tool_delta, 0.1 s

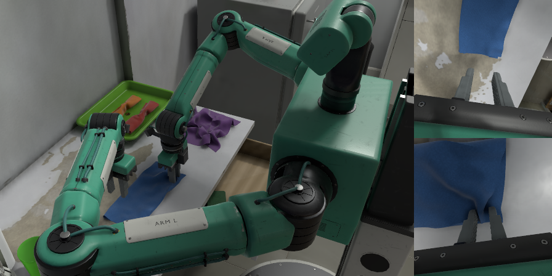R -97 927 970, 1 100 0, 41 -1 91, 20. L -233 800 782, 0 100 0, 91 0 -41, 31. Base. Camera 1692, 0 62 78, 100 -1 0

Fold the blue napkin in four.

R500503501500500500506 B500500500
